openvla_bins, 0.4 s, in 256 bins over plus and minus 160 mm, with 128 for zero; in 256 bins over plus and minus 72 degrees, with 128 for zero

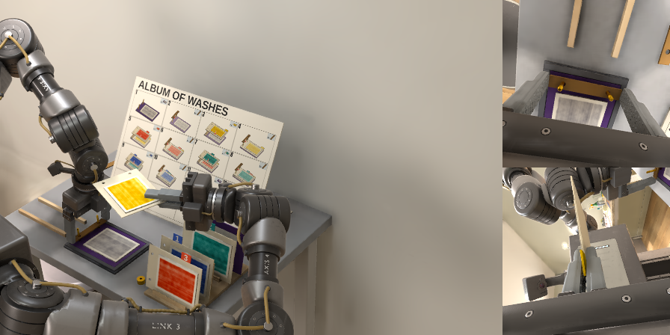R -199 59 1613, -98 -10 19, 2 84 54, 4. L -369 132 1833, -12 77 63, 60 -45 66, 96. Camera 1136, -2 -84 -54

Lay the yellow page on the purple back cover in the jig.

128 128 128 128 128 128 0 128 134 132 128 128 128 216
